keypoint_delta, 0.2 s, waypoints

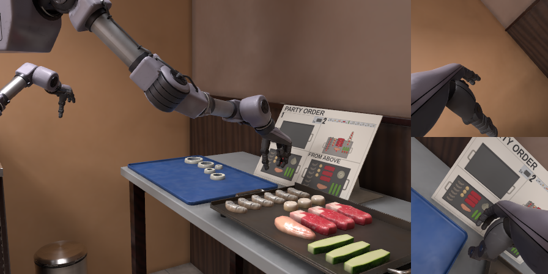R 228 321 1303, 0 100 0, 81 0 59, 48, tips 15 15 124, 23 78 125, 5 79 125, -11 40 66, -27 38 59. L -588 172 1695, -11 88 47, -11 46 -88, 96, tips 15 12 123, 26 -105 124, 5 -106 125, -16 -106 122, -40 -102 103. Base. Camera 1261, 0 17 98, 100 0 0

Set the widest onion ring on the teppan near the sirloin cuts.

R501500500504500501496500496t500500500i500501501m500499500r500500500l500500500 L500499500501501498501502498 B560586518
